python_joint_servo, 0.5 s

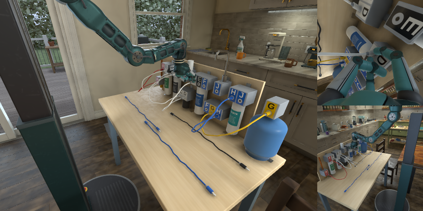R joints 3 37 67 0 -103 2, 677 -34 255, 66 -5 -75, 75 -6 66, 27, tips 0 29 107, 16 9 152, -16 9 152. Torso joints 839. Base. Camera 7 -735 579, 47 75 -46, 85 -53 0
arm.servo_j([0.052, 0.653, 1.171, -0.002, -1.796, 0.027])
arm.gripper.move(0.027)
arm.move_thumb(0.000, 0.029, 0.107)
arm.move_index(0.016, 0.009, 0.152)
arm.move_middle(-0.016, 0.009, 0.152)
torso.move(0.839)
base.move(0.000, 0.000, 0.000)

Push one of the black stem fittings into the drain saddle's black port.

arm.servo_j([0.157, 0.584, 1.405, 0.022, -1.931, -0.321])
arm.move_index(0.016, 0.010, 0.152)
